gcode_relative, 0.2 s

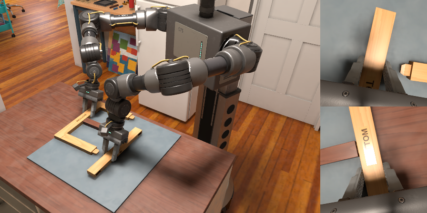R 573 -182 885, 32 16 -93, 43 -90 0, 38. L 624 132 893, 33 13 -93, 38 -92 0, 38. Base. Camera 928 865 1690, -48 -65 -58, -81 58 2

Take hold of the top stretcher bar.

T1 G91 G1 X0.0 Y0.0 Z0.0 A0.0 B0.0 C0.0 S27.7
T2 G91 G1 X-4.3 Y-3.3 Z23.4 A0.0 B0.0 C-2.2 S27.7
